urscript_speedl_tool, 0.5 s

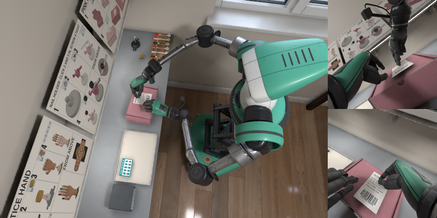R -117 1231 593, 2 91 -41, -100 0 -5, 0, tips 15 43 124, 16 53 126, 6 45 63, -10 43 56, -22 42 51. L -63 1210 524, -74 64 22, 61 77 -21, 5, tips 15 -33 125, 16 -61 125, 6 -44 74, -10 -40 66, -21 -39 60. Base. Camera 1324, 3 92 38, 100 -3 0

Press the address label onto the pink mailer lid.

speedl(in_tool([0.000, 0.000, 0.000, 0.00, 0.00, 0.00]), a=5) # right
rq_move(255) # right
set_thumb([0.000, 0.000, 0.000]) # right
set_index([0.000, 0.000, 0.000]) # right
set_middle([0.000, 0.000, 0.000]) # right
set_ring([0.000, 0.000, 0.000]) # right
set_little([0.000, 0.000, 0.000]) # right
speedl(in_tool([-0.014, 0.025, 0.047, -0.07, 0.11, 0.07]), a=5) # left
rq_move(242) # left
set_thumb([0.000, 0.000, 0.000]) # left
set_index([0.000, 0.000, 0.000]) # left
set_middle([0.000, 0.000, 0.000]) # left
set_ring([0.000, 0.000, 0.000]) # left
set_little([0.000, 0.000, 0.000]) # left
set_base([0.000, 0.000, 0.000])
